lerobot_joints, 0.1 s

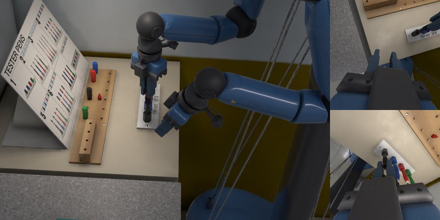R joints -32 6 104 0 -109 -22, 407 -7 984, 0 0 -100, 81 -59 0, 12. L joints -1 -29 133 12 -76 -24, 354 163 1004, 45 -22 -87, -43 -90 0, 30. Torso joints 828. Base. Camera 358 1171 1943, 0 -75 -66, -100 -4 5
{"right_j1.pos": -32.5, "right_j2.pos": 6.1, "right_j3.pos": 103.6, "right_j4.pos": 0.1, "right_j5.pos": -109.4, "right_j6.pos": -21.7, "right_grip.pos": 12, "left_j1.pos": -1.4, "left_j2.pos": -29.2, "left_j3.pos": 133.0, "left_j4.pos": 12.2, "left_j5.pos": -76.3, "left_j6.pos": -23.9, "left_grip.pos": 31, "t1.pos": 828.0, "forward.pos": 0.0, "left.pos": 0.0, "turn_left.pos": 0.0}

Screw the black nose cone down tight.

{"right_j1.pos": -32.5, "right_j2.pos": 6.1, "right_j3.pos": 103.5, "right_j4.pos": 0.0, "right_j5.pos": -109.4, "right_j6.pos": 6.4, "right_grip.pos": 10, "left_j1.pos": -1.4, "left_j2.pos": -29.1, "left_j3.pos": 133.0, "left_j4.pos": 12.1, "left_j5.pos": -76.3, "left_j6.pos": -23.9, "left_grip.pos": 31, "t1.pos": 828.0, "forward.pos": -0.1, "left.pos": -0.1, "turn_left.pos": 0.0}
